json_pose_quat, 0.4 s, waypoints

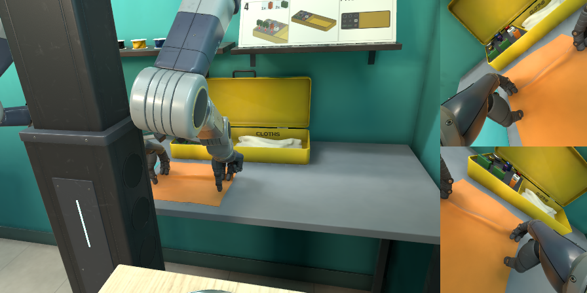R 238 -132 17, 2 7 -100, 100 -4 2, 43, tips 15 18 125, 24 76 125, 6 77 125, -10 41 62, -21 39 58. L 244 74 16, 2 -7 -100, -100 4 -2, 42, tips 15 -18 124, 24 -75 125, 6 -76 125, -10 -41 62, -22 -40 56. Base. Camera -551 -370 480, 88 27 -39, 26 -96 -6
{"right": {"position": [0.238, -0.132, 0.017], "rotation": [0.017, -0.720, -0.693, -0.032], "gripper": 0.043, "thumb": [0.015, 0.018, 0.125], "index": [0.024, 0.076, 0.125], "middle": [0.006, 0.077, 0.125], "ring": [-0.010, 0.041, 0.062], "little": [-0.021, 0.039, 0.058]}, "left": {"position": [0.244, 0.074, 0.016], "rotation": [0.018, 0.691, -0.722, 0.030], "gripper": 0.042, "thumb": [0.015, -0.018, 0.124], "index": [0.024, -0.075, 0.125], "middle": [0.006, -0.076, 0.125], "ring": [-0.010, -0.041, 0.062], "little": [-0.022, -0.040, 0.056]}, "base": [0.000, 0.000, 0.000]}

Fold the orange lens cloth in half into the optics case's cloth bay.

{"right": {"position": [0.242, -0.132, 0.018], "rotation": [0.015, -0.714, -0.700, -0.028], "gripper": 0.047, "thumb": [0.015, 0.016, 0.125], "index": [0.024, 0.078, 0.125], "middle": [0.006, 0.078, 0.126], "ring": [-0.010, 0.041, 0.064]}, "left": {"position": [0.244, 0.075, 0.018], "rotation": [0.017, 0.696, -0.717, 0.031], "gripper": 0.047, "thumb": [0.015, -0.016, 0.124], "index": [0.023, -0.077, 0.125], "middle": [0.006, -0.078, 0.125], "ring": [-0.010, -0.041, 0.064], "little": [-0.022, -0.040, 0.058]}}
